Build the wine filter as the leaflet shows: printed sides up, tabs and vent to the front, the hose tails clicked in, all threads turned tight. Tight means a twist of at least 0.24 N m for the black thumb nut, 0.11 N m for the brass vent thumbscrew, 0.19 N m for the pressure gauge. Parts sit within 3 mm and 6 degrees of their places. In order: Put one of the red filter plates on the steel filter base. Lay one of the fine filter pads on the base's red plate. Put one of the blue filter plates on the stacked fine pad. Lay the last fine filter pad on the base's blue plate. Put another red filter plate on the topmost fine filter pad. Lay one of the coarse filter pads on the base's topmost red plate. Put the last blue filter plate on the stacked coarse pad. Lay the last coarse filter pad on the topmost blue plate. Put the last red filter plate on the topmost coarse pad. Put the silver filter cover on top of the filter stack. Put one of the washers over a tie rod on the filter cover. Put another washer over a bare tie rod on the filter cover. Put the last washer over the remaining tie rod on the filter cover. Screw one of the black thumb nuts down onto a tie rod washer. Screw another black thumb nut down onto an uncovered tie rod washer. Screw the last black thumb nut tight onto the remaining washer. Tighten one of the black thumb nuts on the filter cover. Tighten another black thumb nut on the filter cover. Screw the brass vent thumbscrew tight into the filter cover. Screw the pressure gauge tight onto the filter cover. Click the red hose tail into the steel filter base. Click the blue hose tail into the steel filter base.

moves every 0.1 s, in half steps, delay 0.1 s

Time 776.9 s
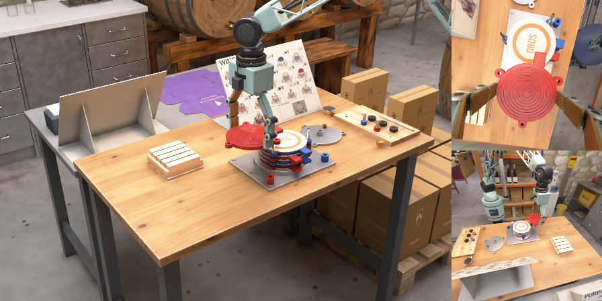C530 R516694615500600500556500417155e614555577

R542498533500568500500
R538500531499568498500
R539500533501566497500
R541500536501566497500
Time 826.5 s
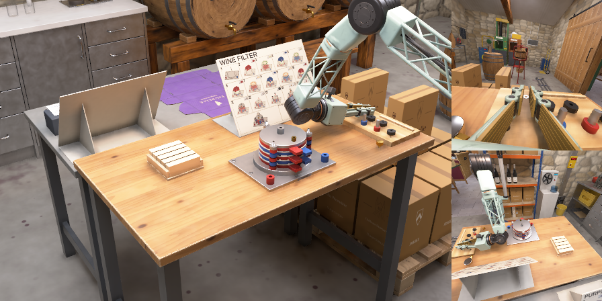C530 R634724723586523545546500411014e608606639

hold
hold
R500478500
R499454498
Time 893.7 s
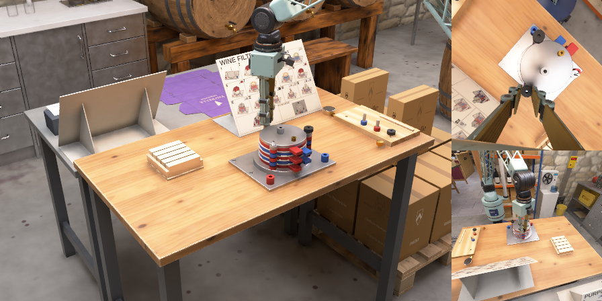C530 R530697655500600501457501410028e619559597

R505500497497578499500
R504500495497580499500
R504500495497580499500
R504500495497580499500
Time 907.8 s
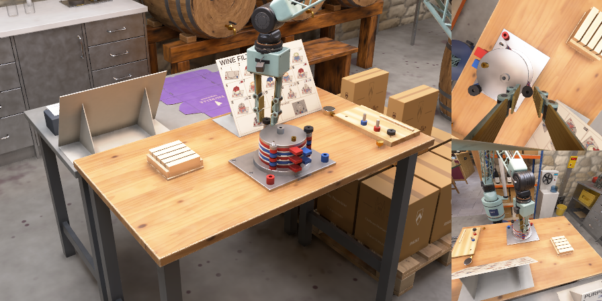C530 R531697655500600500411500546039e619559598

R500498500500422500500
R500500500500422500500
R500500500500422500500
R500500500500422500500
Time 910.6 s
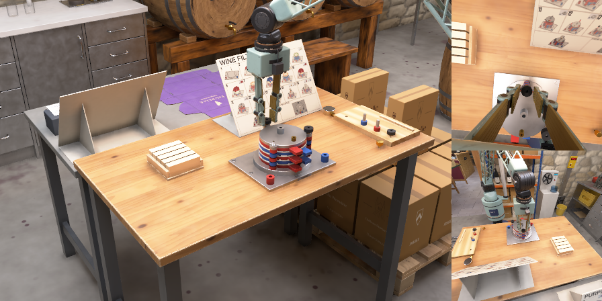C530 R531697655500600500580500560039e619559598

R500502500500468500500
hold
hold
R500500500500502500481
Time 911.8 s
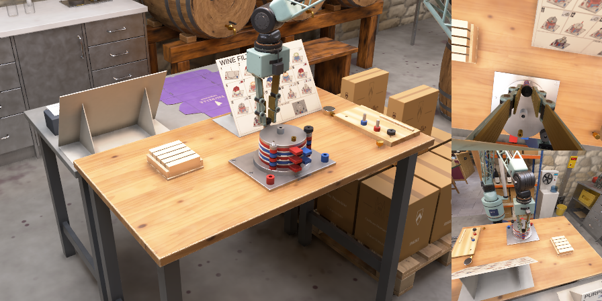C530 R531697655500600500586500551030e619559598

R500500500500578500500
R502500499500578500500
R502500499500578500500
R502500499500578500500
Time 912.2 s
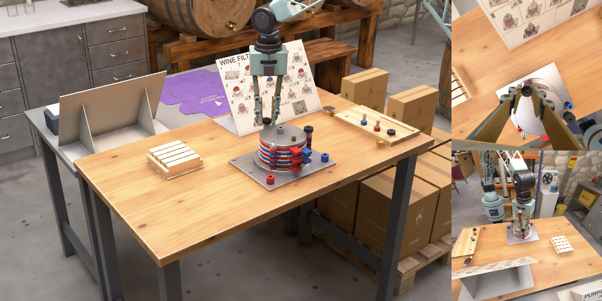C530 R530697655500600500600500492030e619559598

R503500501500578500500
R503500501500578500500
R504500500500578500500
R504500500500578500500
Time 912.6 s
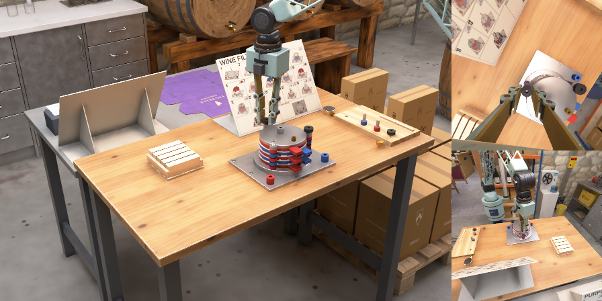C530 R530697655500600500577500436030e619559598

R504500500500578500500
R504500500500578500500
R503500498500578500500
R503500498500578500500
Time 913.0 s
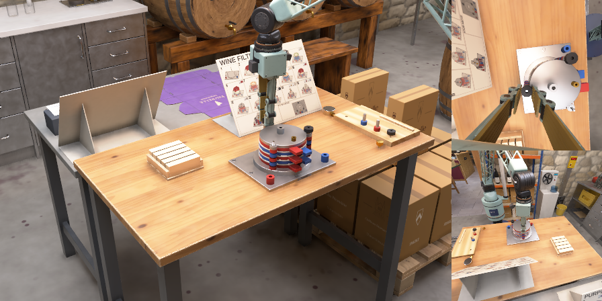C530 R530697655499600500526500404030e619559598

R505500497499578498500
R505500497499578498500
R503500498499578498500
R502500499502578499500
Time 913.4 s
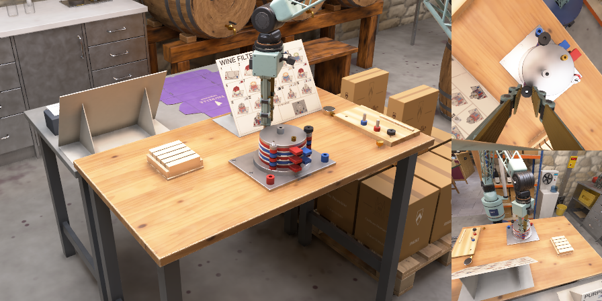C530 R531697655500600500459499409028e619559598

R502500499502578499500
R501500497502578499500
R501500497499578498500
R502500499499578498500
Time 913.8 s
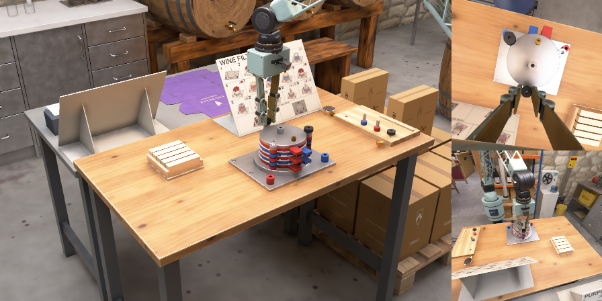C530 R531697655499600500418499442028e620559598

R502500499500578500500
R502500499500578500500
R501500497499578498500
R502500499499578498500
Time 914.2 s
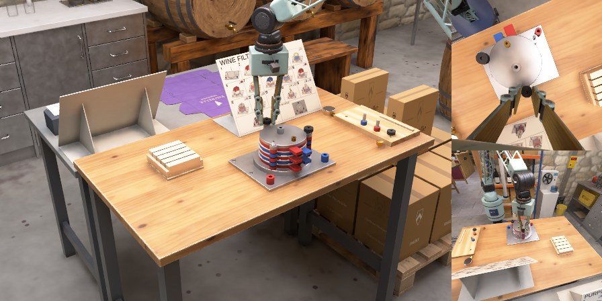C530 R531697655500600500400500500028e619559598

R502500499499578498500
R502500499499578498500
R503500498500578500500
R503500498500578500500
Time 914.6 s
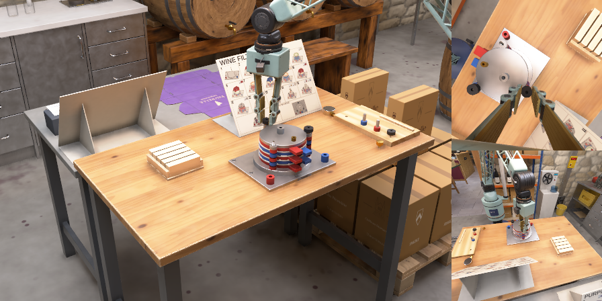C530 R530697655500600500418500557028e619559598

R503500498499578498500
R503498498500578500500
R503498498500578500500
R503498498500578500500
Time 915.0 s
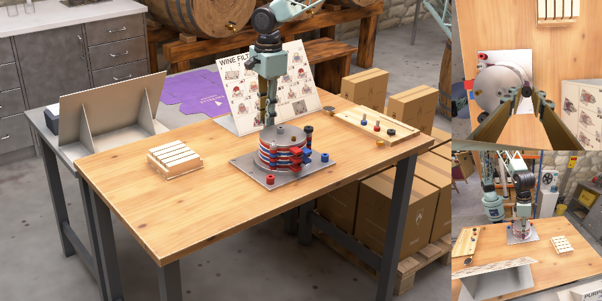C530 R530697655500600500473500596028e619559598

R503498498500578500500
R503498498500576500500
R503498498500564500500
R503498498500550500500
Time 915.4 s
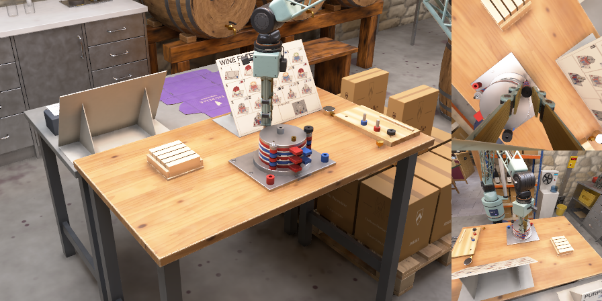C530 R530697655500600500524500597028e619559598

R503498498500528500500
hold
hold
R503498498500498500510
hold
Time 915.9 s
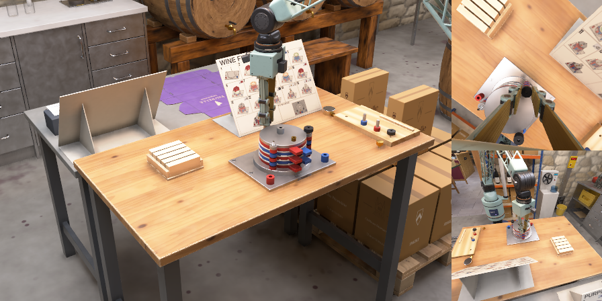C530 R530697655500600500541500591028e619559598

hold
hold
hold
hold
R499500498500494500500
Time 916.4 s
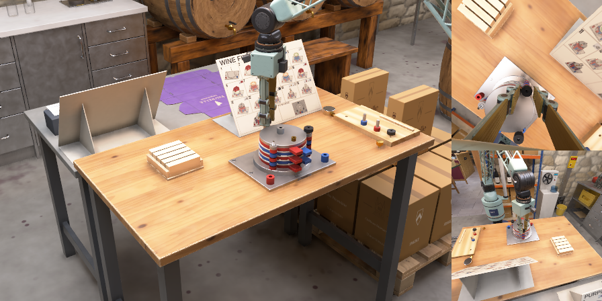C530 R531697655500600500540500592039e620559597

R500500500500466500500
R500500500500436500500
R500500500500424500500
R500500500500422500500
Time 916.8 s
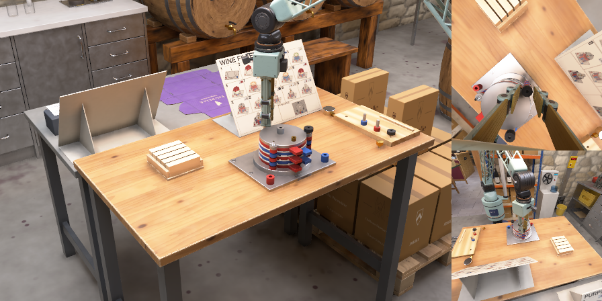C530 R531697655500600500515500599039e620559597

R500500500499422498500
R500500500499422498500
R500500500500422500500
R500500500500422500500
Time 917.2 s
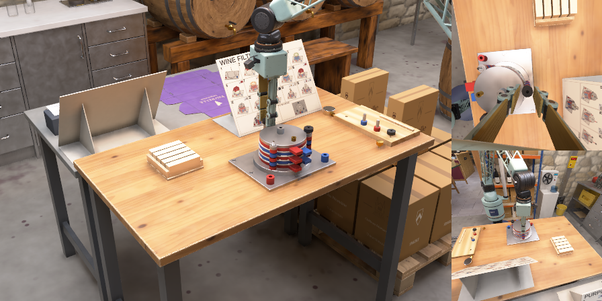C530 R531697655500600500456500590039e619559598

R500500500500422500500
R500502500500422500500
R500500500500422500500
R498500501500422500500
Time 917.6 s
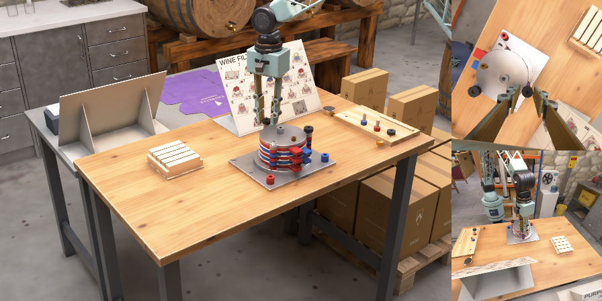C530 R531697655500600500412500548039e619559598

R500500500500422500500
R500500500500422500500
R500500500500422500500
R500500500500422500500
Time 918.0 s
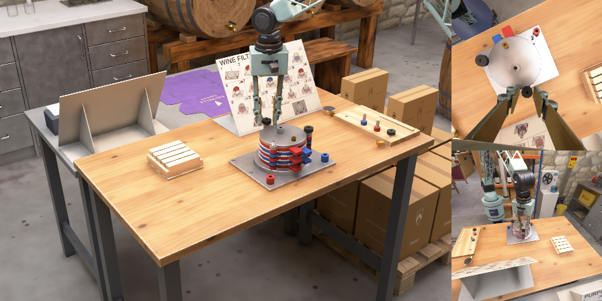C530 R531697655500600500401500488039e619559598

R500500500500422500500
R500500500500422500500
R500500500500424500500
R500500500500422500500
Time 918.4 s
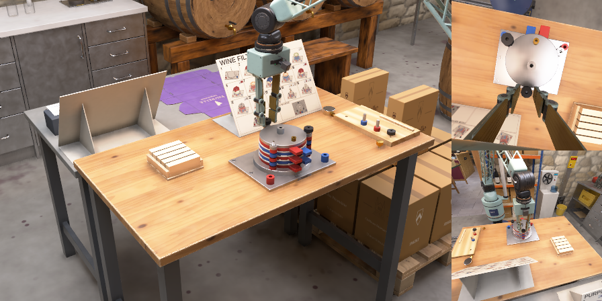C530 R531697655500600500425500434039e619559598

R500500500500422500500
R500500500500422500500
R500500500500422500500
R500500500500422500500
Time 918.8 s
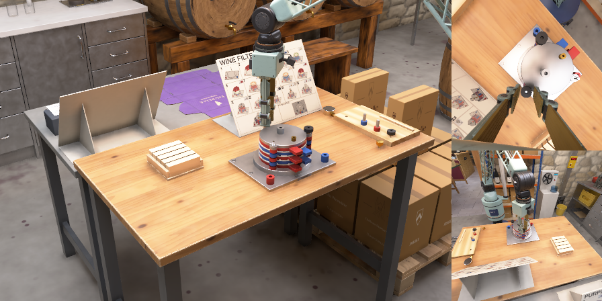C530 R531697655500600500477500403039e619559598

R500500500502424499500
R500500500502424499500
R500500500500422500500
R500500500500422500500
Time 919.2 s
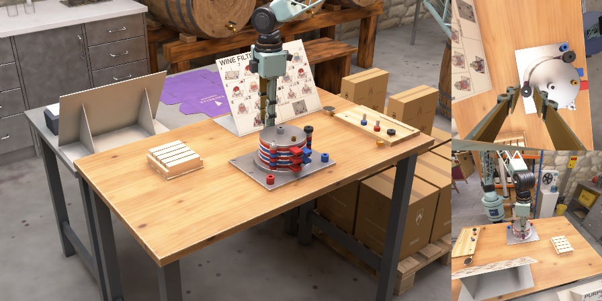C530 R531697655500600500537500407039e619559598

R500500500500422500500
R500500500500422500500
R501500502500422500500
R500500500500422500500
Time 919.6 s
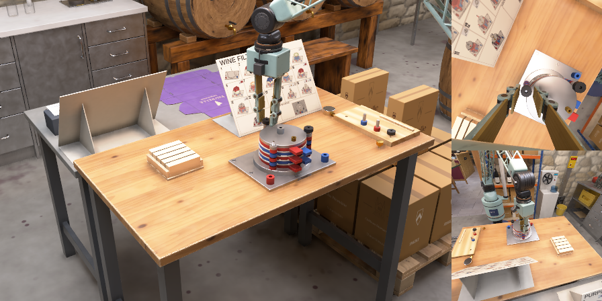C530 R531697655500600500584500445039e619559598

R500500500500424500500
R500500500500424500500
R500500500500422500500
R500500500500422500500
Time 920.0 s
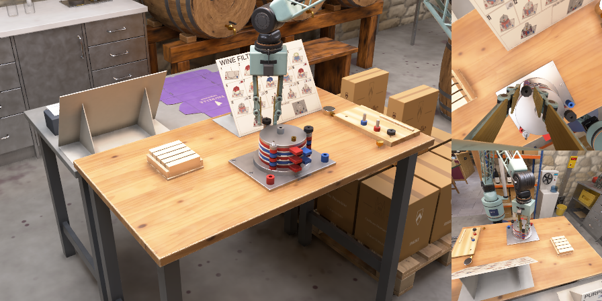C530 R531697655500600500600500503039e619559598

R500500500500422500500
R500500500500426500500
R500500500500438500500
R500502500500456500500
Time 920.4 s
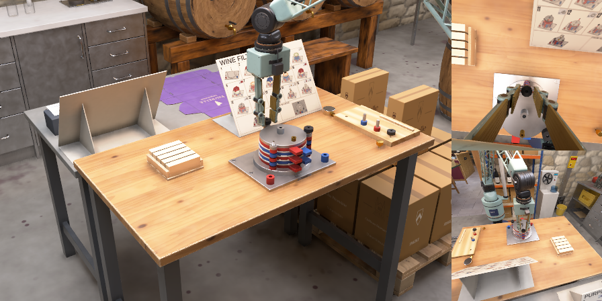C530 R531697655500600500581500559039e619559598

R500502500500478500500
hold
hold
R500500500500500500481
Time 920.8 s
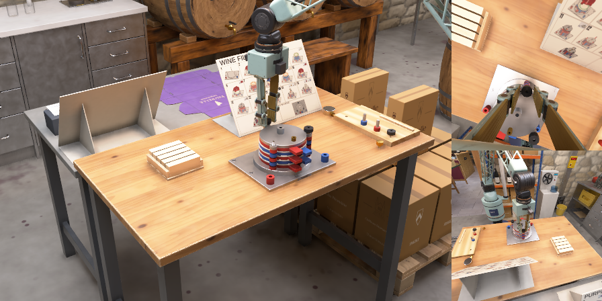C530 R531698655500600500566500575039e619559598

R500500500500500500500
hold
hold
hold
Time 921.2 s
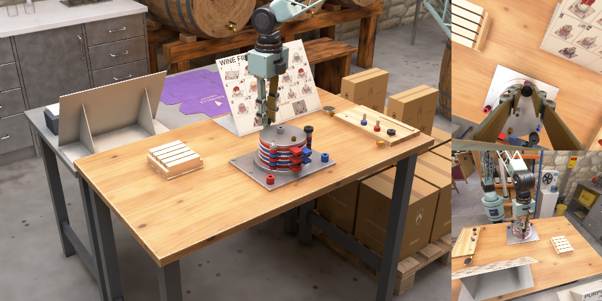C530 R531698655500600500566500575031e619559598

hold
R500500500500510500500
R500500500500542500500
R500500500500568500500
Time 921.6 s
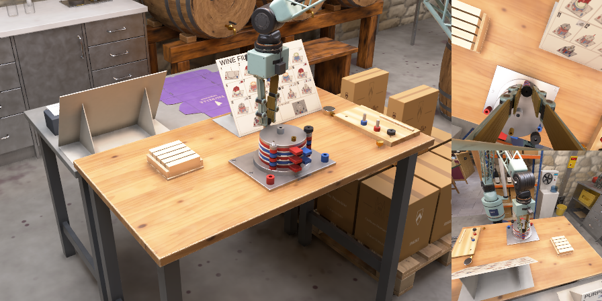C530 R531698655500600500572500569030e619559598

R500500500500576500500
R500500500500578500500
R502500499500578500500
R502500499500578500500
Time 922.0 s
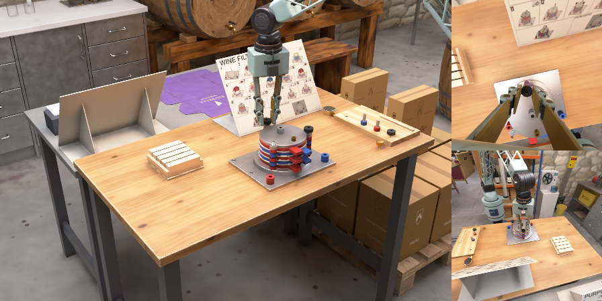C530 R531698655500600500599500517030e619559598

R502500499500578500500
R503500501500578500500
R503500501500578500500
R503500501500578500500
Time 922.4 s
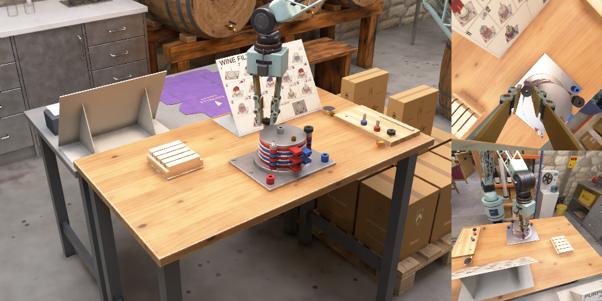C530 R530698655500600500587500450030e619560598

R504500500500578500500
R504500500500578500500
R504500500500578500500
R504500500500578500500
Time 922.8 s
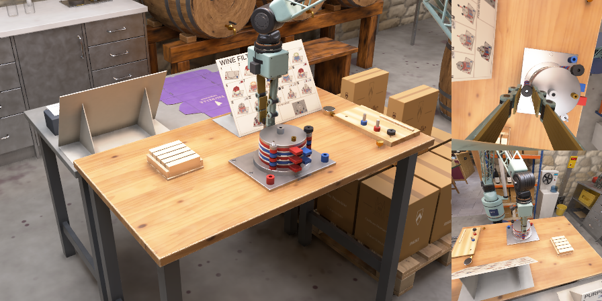C530 R530698655500600500549500413030e619560598

R503500498500578500500
R505500497501578497500
R505498497501578497500
R505498497499578498500
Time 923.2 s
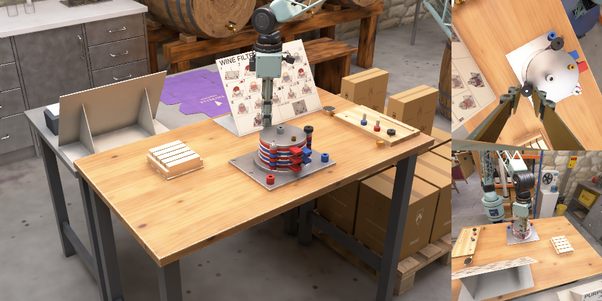C530 R530698655499600500490500400030e619559598

R505498497499578498500
R505498497499578498500
R505498497499578498500
R504498495499578498500
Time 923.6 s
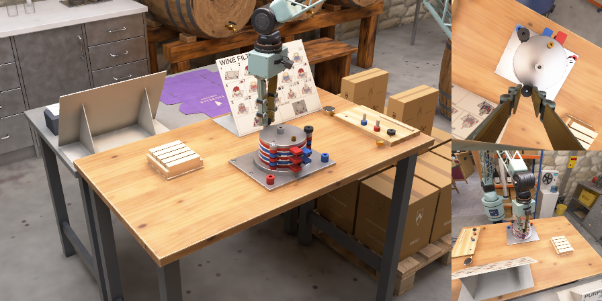C530 R530698655499600501435500424030e619559598

R504498495497578499500
R504498495497578499500
R504498495497578499500
R504498495498578501500
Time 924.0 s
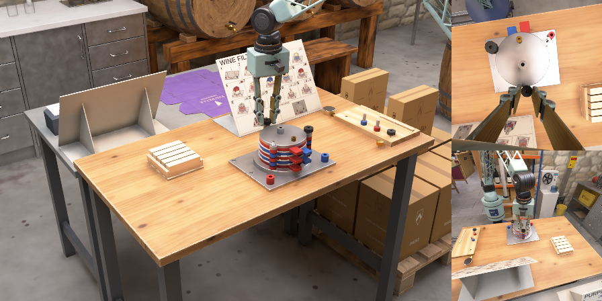C530 R530698655500600501403500475030e619559598

R504498495498578501500
R502498496498578501500
R501498495498578501500
R501498495498578501500
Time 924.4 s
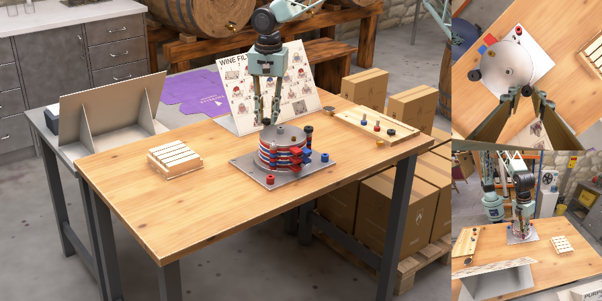C530 R531698655500600501407500536030e619559598

R501498495498578501500
R501498495498578501500
R500498496498578501500
R500498496498578501500
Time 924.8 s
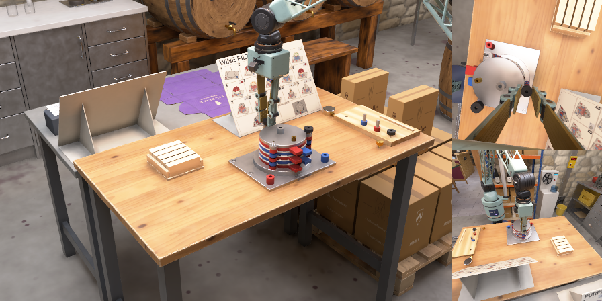C530 R531698655500600500444500583030e619559598

R500498496498578501500
R501498497500578500500
R501498497500578500500
R501498497500572500500
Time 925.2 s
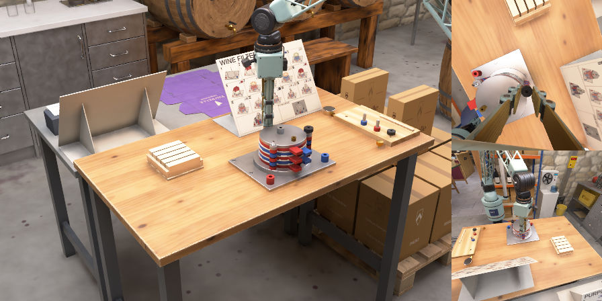C530 R531698655500600500502500600030e619560598

R499498498500558500500
R499498498500540500500
R499498498500518500500
hold
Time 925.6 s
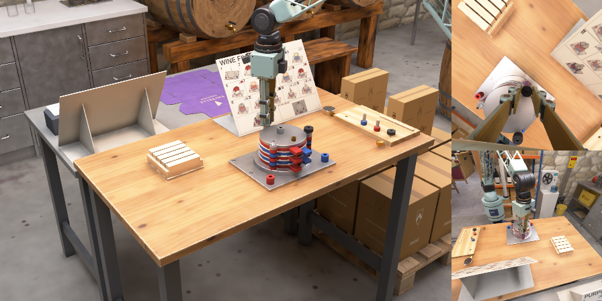C530 R531698655500600500540500592030e619560598

hold
R499498498500500500510
R499498498500500500509
hold
hold
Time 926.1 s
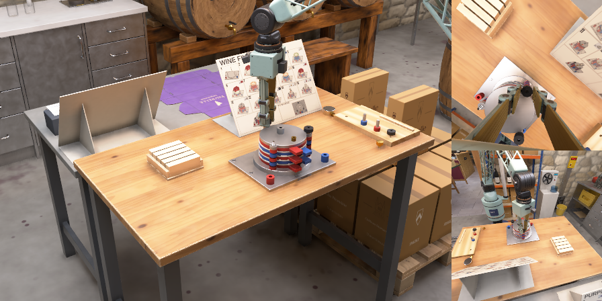C530 R531698655500600500541500591040e619560598

hold
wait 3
R500474500
R503452501
R514454504500498500500
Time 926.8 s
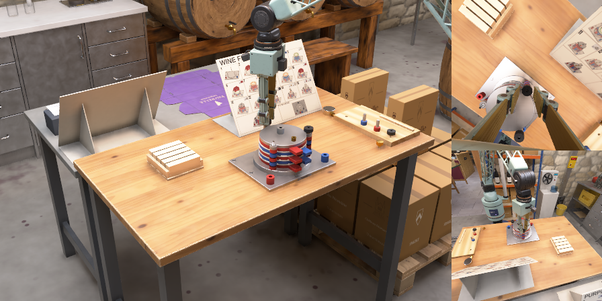C530 R531694655500600500540500591039e620559597

R527478507500496500500
R556498514500490500500
R583508520500484500500
R595514524498482501500
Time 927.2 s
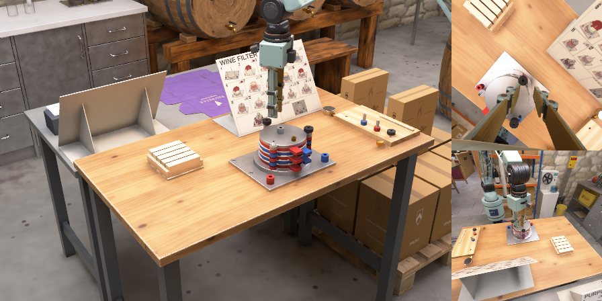C530 R540690657500600501535499594040e626554596

R599516524499480498500
R602516525499480498500
R600516526501480497500
R601516528501480497500
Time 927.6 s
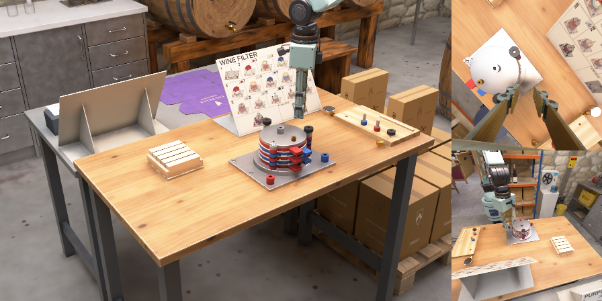C530 R562694662498600500520500598040e638547598

R600516526500480496503
R602516525500482496500
R600518526500482496500
R600518526501480497500
